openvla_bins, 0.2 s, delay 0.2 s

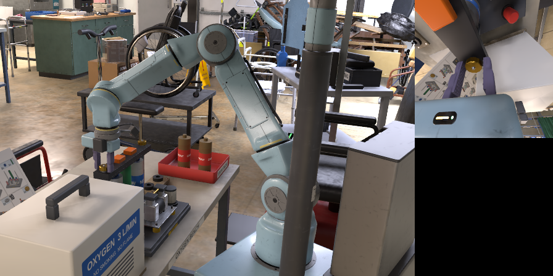R -273 81 1263, -3 95 32, 89 17 -43, 34. Base. Camera 735, 4 -95 -32

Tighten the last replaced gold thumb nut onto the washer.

126 127 132 131 56 104 120 128 128 128
